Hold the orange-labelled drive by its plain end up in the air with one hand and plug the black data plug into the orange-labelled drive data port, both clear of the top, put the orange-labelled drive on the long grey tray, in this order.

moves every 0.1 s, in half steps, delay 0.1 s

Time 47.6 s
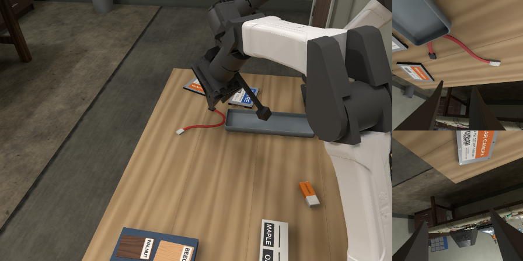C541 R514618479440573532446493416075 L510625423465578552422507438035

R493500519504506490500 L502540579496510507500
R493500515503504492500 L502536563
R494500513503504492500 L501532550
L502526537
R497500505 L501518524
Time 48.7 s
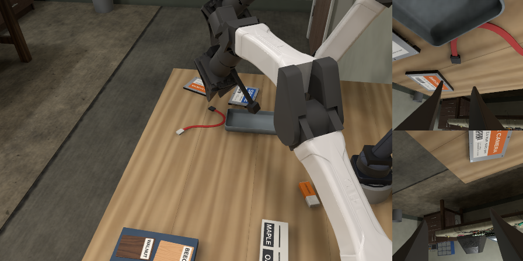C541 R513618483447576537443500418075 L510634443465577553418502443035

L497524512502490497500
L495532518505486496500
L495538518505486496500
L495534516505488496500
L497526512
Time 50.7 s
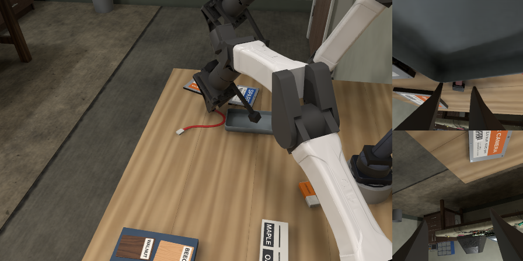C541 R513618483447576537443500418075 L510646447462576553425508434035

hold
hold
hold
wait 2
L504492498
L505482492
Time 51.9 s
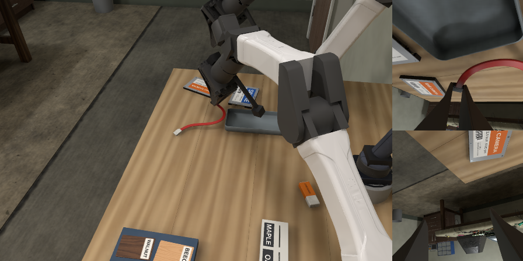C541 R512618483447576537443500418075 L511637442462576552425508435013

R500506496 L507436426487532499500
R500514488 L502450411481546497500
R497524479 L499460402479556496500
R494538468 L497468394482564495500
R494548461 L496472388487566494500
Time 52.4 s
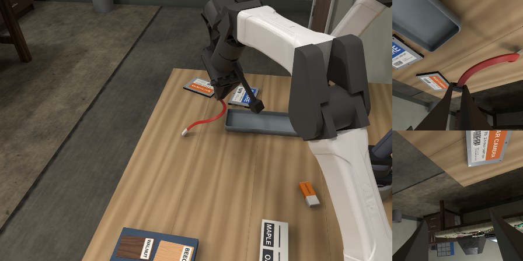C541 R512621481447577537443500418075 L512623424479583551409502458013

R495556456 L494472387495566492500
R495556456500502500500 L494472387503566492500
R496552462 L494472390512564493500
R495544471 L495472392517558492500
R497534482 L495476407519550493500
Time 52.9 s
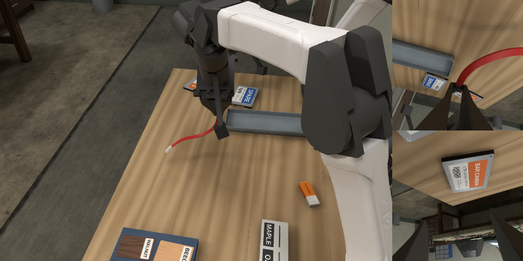C541 R511633471447577537443500418075 L511616398511585552401506511013

R499524490 L495480423519540496500
R500514496 L497486446517528496500
L498490463513518499500
L498494480
R500500500 L500496493503504499500
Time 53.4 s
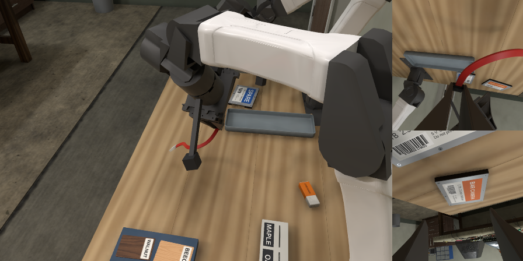C541 R511638468447577537442500418075 L509612381530577557409506540013

hold
hold
hold
hold
R494508501
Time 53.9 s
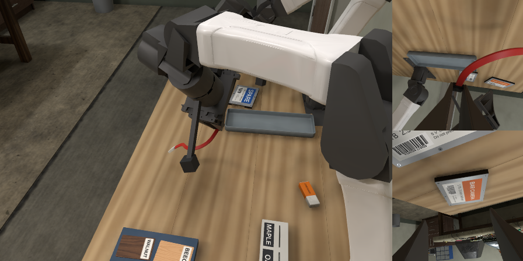C541 R511638468447577537442500418075 L509612380531576557409506542013

R490516501497502498500
R483526501495504497500
R479534499493504496500
R478538500494504498500
R483536501494502498500
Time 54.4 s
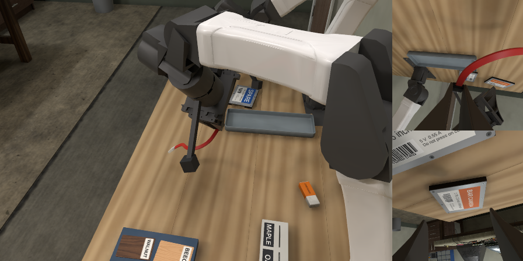C541 R508642468450579536441499419075 L509612380531576557409506542013

R487528501
R494520501
hold
hold
hold
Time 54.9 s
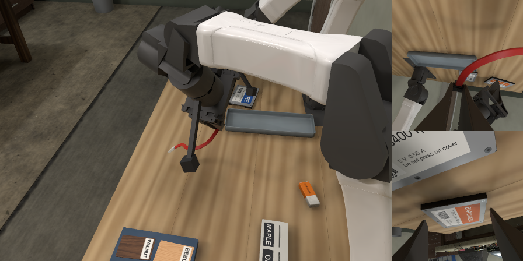C541 R506648469451580534440498420075 L509612380531576557409506542013

R498502499
R497504501
R497508501499502502500
R497512501
R500512500
R500508500
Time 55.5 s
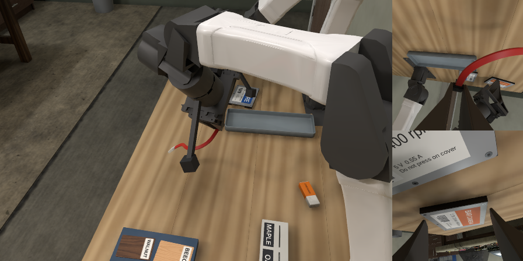C541 R505650469451580534440497420075 L509612380531576557409506542013

R500504500
hold
hold
R500502500500500500460
R500502500500500500460
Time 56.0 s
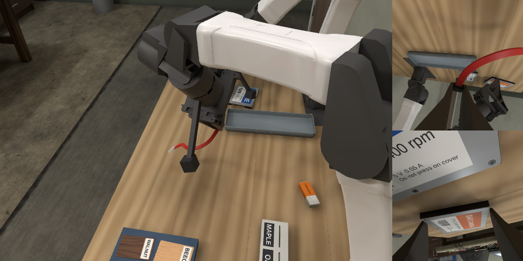C541 R506651469451580534440497420073 L509612380531576557409506542013

R500500500500500500490
R500500500498500499490
R500500500498500499490
hold
R500502500500500500500
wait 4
R501494498
R501486498
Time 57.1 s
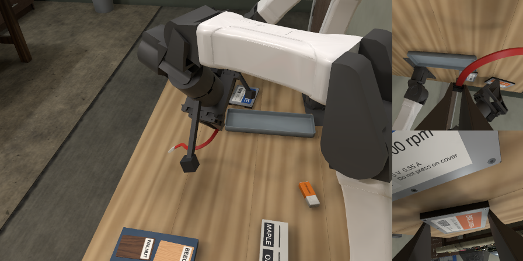C541 R505651469451580534440497420069 L509611380531576557409506542013

R501472498
R498458499499498502500
R498446492500492500500
R503442481500482500500
R509444468499470497500
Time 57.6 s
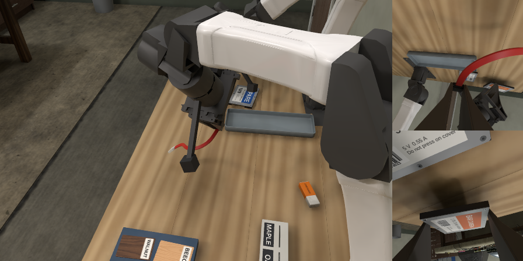C541 R506644468451581533441497419069 L509611380531576557409506542013

R516450453498458496500
R519458436498446496500 L502500501
R524466425498440496500 L502502504
R527470420497434498500 L503502507
R530472420497432498500 L504502509
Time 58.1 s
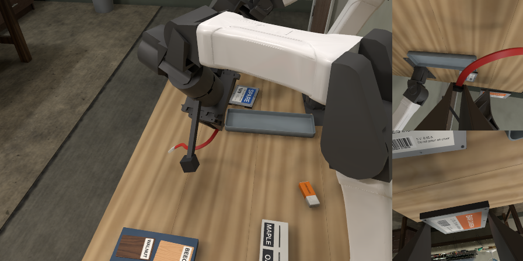C541 R511634456446583512474497404069 L509612381531576557409506542013

R530472420497432501500 L505502510
R531470418496432502500 L507504512
R531470418495432504500 L506504513
R529470417495432504500 L505504515
R527470417496432507500 L505504515
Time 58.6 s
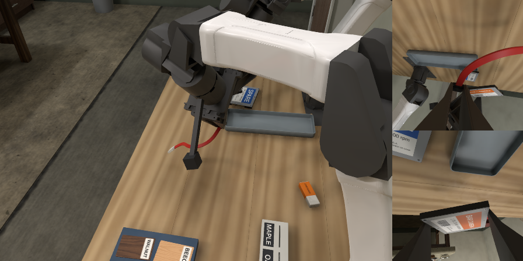C541 R519628436450584479529494404069 L511612383532576557410506542013

R527470417495432508500 L506504513
R529472421492434509500 L504502512
R531474425492438509500 L505504510
R528476435492446509500 L504502509
R521480445492456509500 L503504507
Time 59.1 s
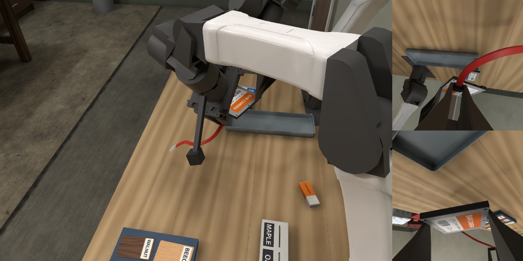C541 R526622418465580452575492434069 L512613386532576557410506542013

R512484458494468506500
R507488471495480504500 L501502503
L499502502
hold
R498496496
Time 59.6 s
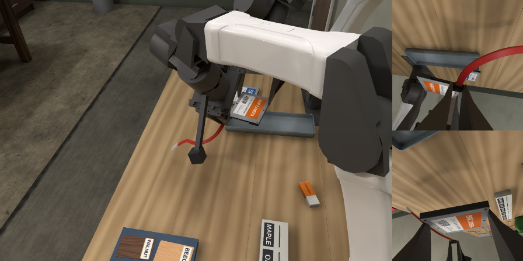C541 R530619409476578442588493454069 L513613387532576557410506542013

hold
hold
hold
hold
L502504504499498502500
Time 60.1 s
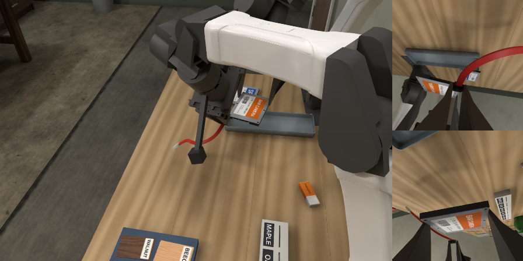C541 R530619409476578442588493454069 L513613387532576557410506542013

L506508506501494503500
L510512506500490504500
L516514508501488506500
L517514511501488506500
L515512510501490506500
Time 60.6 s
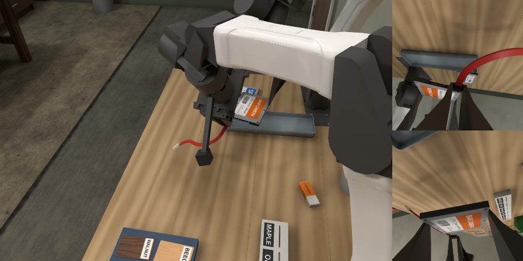C541 R530619409476577442588493454069 L515615388527577558407504537013

L511508509
L506504509499496502500
hold
hold
hold
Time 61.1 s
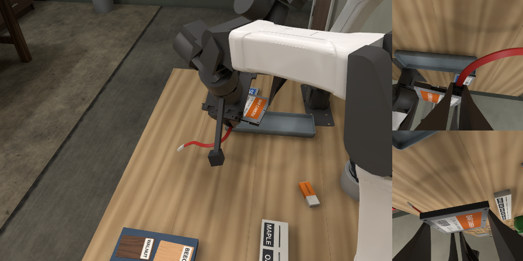C541 R530619409476577442588493454069 L517617390522577560405502533013

hold
hold
hold
hold
hold
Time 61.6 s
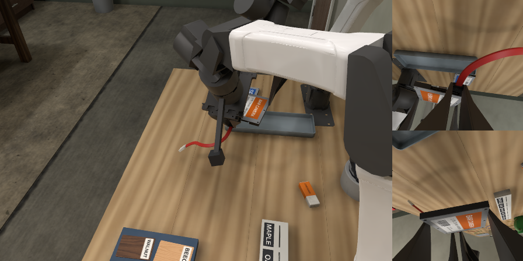C541 R530619409476577442588493454069 L517617390522577560406502533013

hold
L501498503502500501500
L501498503503500502500
hold
hold
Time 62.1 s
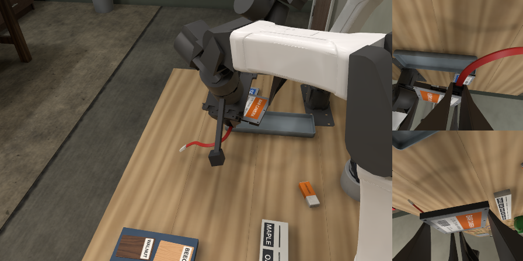C541 R530619409476577442588493454069 L517617390522577560406501533013

L501496503501502498500
L502494504
hold
hold
hold
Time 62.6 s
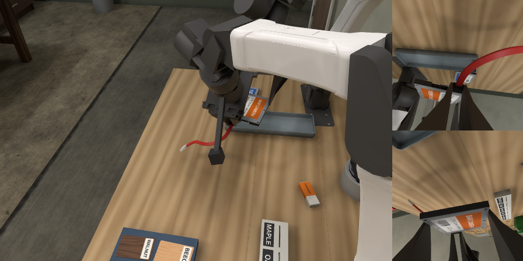C541 R530619409476577442588493454069 L517616391523576561406501533013

hold
L502500504
L506500506
L505500508
L505498510
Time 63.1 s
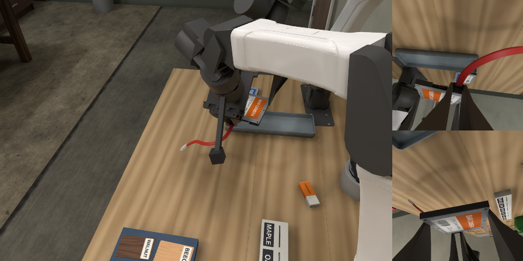C541 R530619409476578442588493454069 L518617391523577560406502533013

R496496495
hold
hold
hold
hold
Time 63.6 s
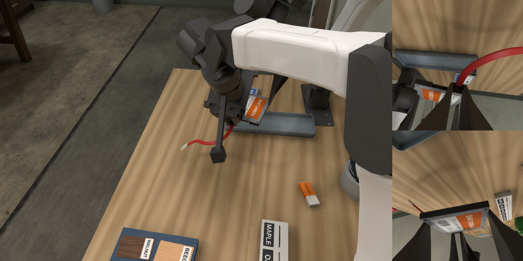C541 R530619410476578442588493453069 L518617391522577560406502533013

R490488486494496506500 L506492516508504498500
R482482479491494511500 L511488524513506499500
R477476473486492515500 L513482535515508498500
R467470467483490520500 L515476543521510497500
R460462458478488524500 L520470551525512497500
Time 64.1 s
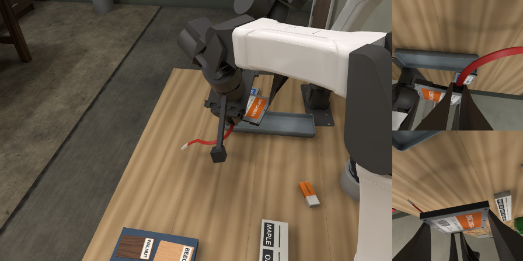C541 R530619409476578442588493454069 L519616392522577560406501534013

R454454449474486529500 L523464560531516496500
R448446441470484533500 L528460568535518497500
R440440433466482538500 L531452574539520494500
R434430425463480543500 L534446584545522493500
R428422419458478547500 L537442590549526491500
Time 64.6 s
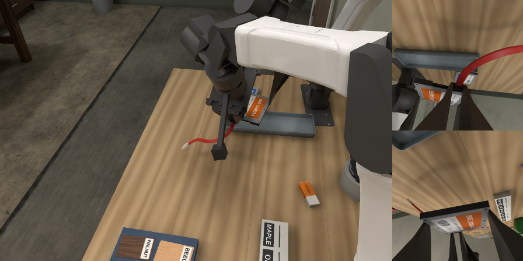C541 R530618409476577441589493455069 L519616394522577560406500535013

R425416414456476550500 L542434598553528491500
R421408409452474553500 L546428603556530491500
R419408408451474554500 L544428602
L544428602
L542428601560528488500
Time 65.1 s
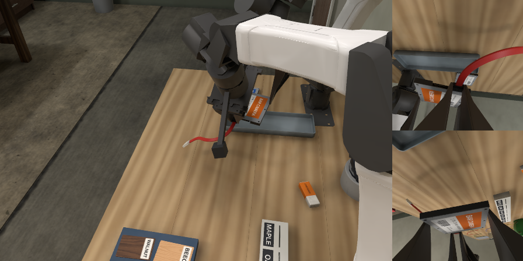C541 R531618408477578441589493455069 L520616394522578559407499536013

hold
hold
hold
R429430426459482545500 L531446581546522487500
R441450443469488534500 L519462560536516488500
R456466460478492524500 L510476540526510488500
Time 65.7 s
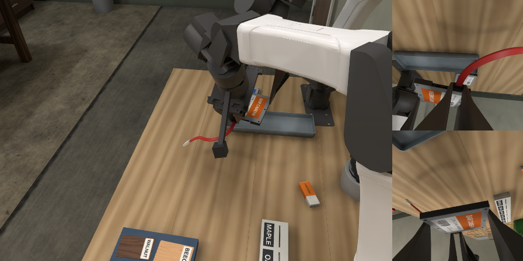C541 R531618409476578442589493455069 L520616394521578559406498535013

R473480476486496515500 L503486521516504489500
R486492489491498506500 L497494508507500493500
R497502498497502501500 L493502496500496496500
R506506502500502496500 L493506488497494498500
R510508506502502494500 L495508485
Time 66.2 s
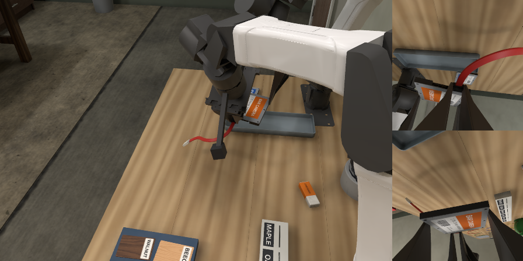C541 R530619410476578443588494454069 L518617393522578559406501534013

R510506506502502494500 L493506486496496500500
hold
hold
R512506508
R510504506 L495504490
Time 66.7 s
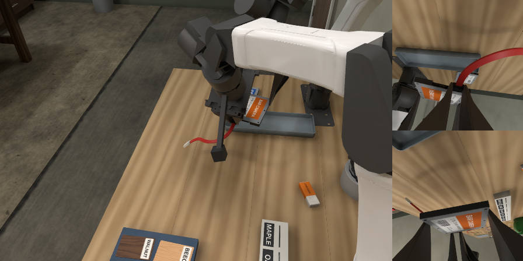C541 R530619410476578443588493454069 L518617392523577560406502533013

R504500500499500497500 L498500499497498501500
R499494494496498502500 L502496508502500501521
R497494493 L502496508
L500498504502500501500
hold
hold
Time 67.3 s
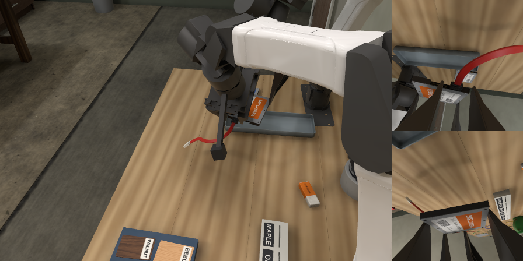C541 R530619409476578442589493454069 L519616393523576560406502534034

hold
L499494497
L496488491
L494478480
R499498497498502499500 L491468466500496500500
R503498499502510494500 L488460445500490500500
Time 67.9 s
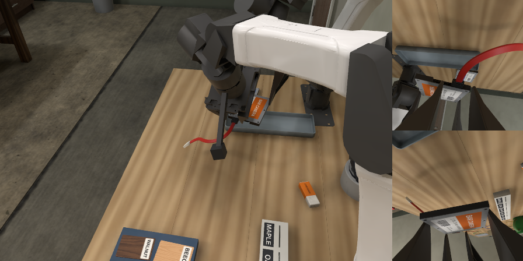C541 R530619409476578442589493454069 L518614391523576560406501533034

R505496503505518489500 L485456427500484500500
R512496508510528485500 L484460407501478498500
R519496512513538480500 L482464394503472499500
R524496515517550477500 L486472399500472500500
R525494516517556477500 L490478415500474500500
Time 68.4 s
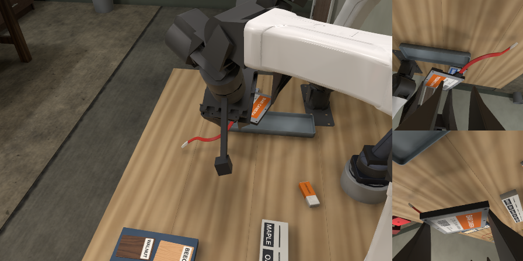C541 R533618411475583451578488439069 L514605373514576564402502519034

R528496516516558482500 L494484439500482500500
R530496517518560487500 L496490457500488500500
R529496518517562492500 L498496477500492500500
R529496518515560498500 L501498491
R529496518514560504500
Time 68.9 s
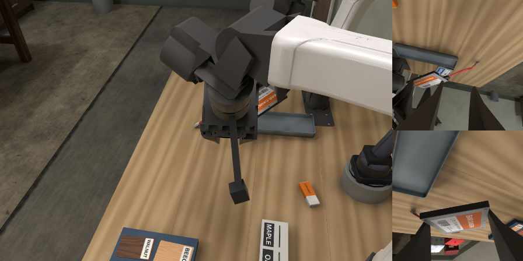C541 R540618415470593477539490409069 L512602360504576565400501505034

R527494517511560509500
R527500517507556514500
R525508516506550516500
R522522514505540515500
R519536512503532514500
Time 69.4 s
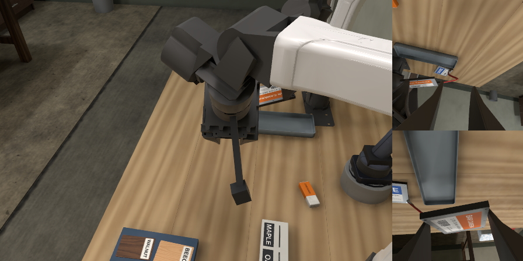C541 R547618419459591501495499400069 L512601359504576565400501505034

R514554511504522509500
R511564509
R506566506501506503500
R502556504
R501542503
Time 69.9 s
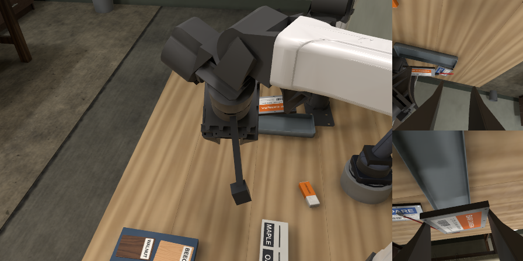C541 R550630422454588510480500402069 L512601359504576565400501505034

R499528502
R497514501501500503500
hold
hold
hold
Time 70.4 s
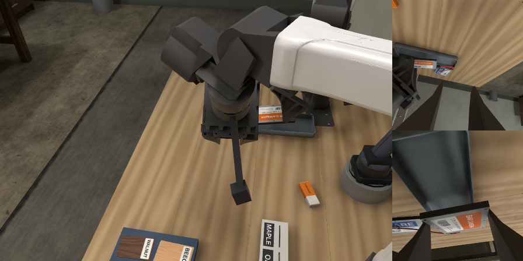C541 R551637422454588510480500402069 L512601359504576565400501505034

R497504505
R497508512499504502500
R498514518
R499518521500504500500
R498516515
R497512508
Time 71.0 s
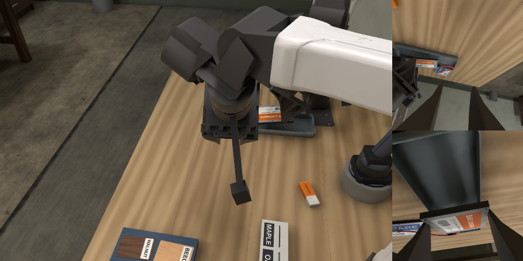C541 R551639425455589510478500403069 L512601359504576565400501505034

hold
hold
R498500499
hold
R498500499499502502500
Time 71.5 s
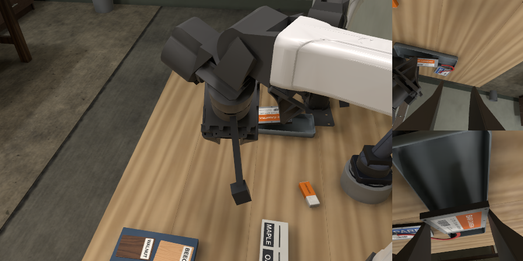C541 R551641426455589511477500403069 L512601359504576565400501505034

R496502500
hold
R493504500496500502500
R492508502
R493514500
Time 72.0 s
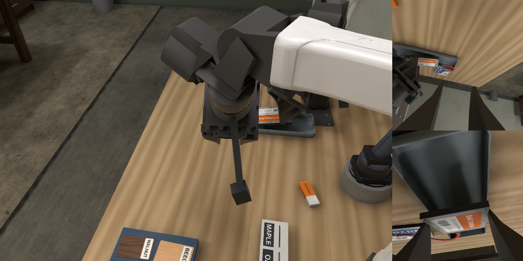C541 R550641426455589510477499403069 L512601359504576565400501505034

R496516500499502502500
R496514500
R498512499499500502510
R498508499
hold
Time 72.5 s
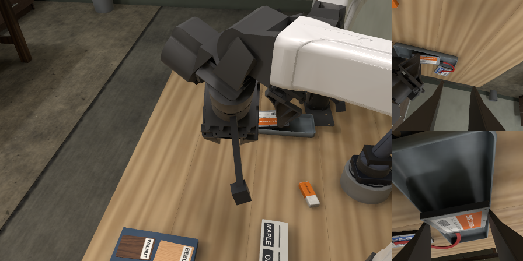C541 R550645426454588509476498403074 L512601359504576565400501505034

hold
hold
hold
R500496500
R501488498
R503474495
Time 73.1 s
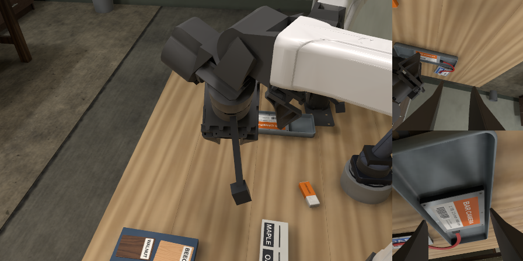C541 R550645426454588509476497403075 L512601359504576565400501505034

R505458492
R508440488
R509426482
R508420479
R507424478
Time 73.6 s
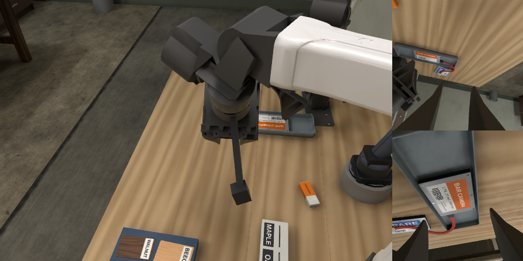C541 R551634423454588509477497403075 L512601359504576565400501505034

R506442483
R505460489
R503478495
hold
hold
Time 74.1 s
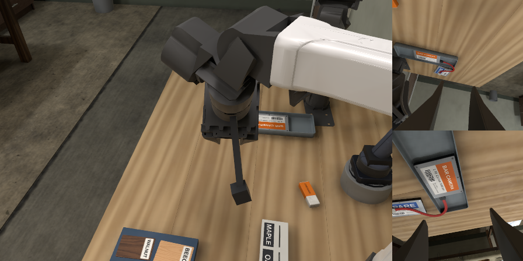C541 R552621420454588509476497403075 L512601359504576565400501505034

hold
hold
hold
hold
hold
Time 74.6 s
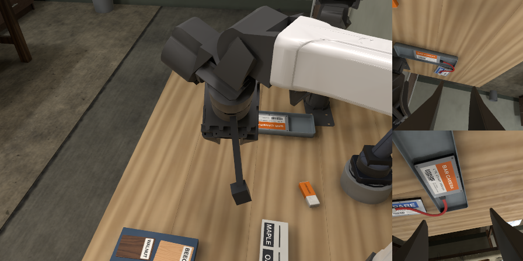C541 R552621420454588509476497403075 L512601359504576565400501505034

hold
hold
